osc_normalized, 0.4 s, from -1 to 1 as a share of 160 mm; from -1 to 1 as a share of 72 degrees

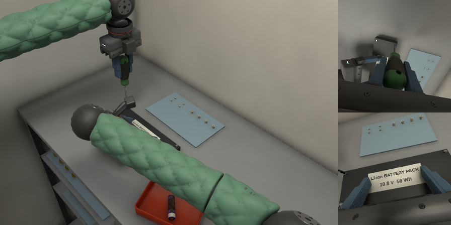R 825 -84 56, 61 -45 -65, -59 -80 0, 100. L 927 -14 194, 0 0 -100, 82 -58 0, 32. Base. Camera 208 -237 698, 74 8 -67, 14 -99 4

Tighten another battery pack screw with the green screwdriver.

[0.000, 0.000, 0.000, 0.000, 0.000, 0.000, -0.82, 0.016, -0.008, -0.002, -0.004, 0.000, -0.664, 0.99, 0.000, 0.000, 0.000]
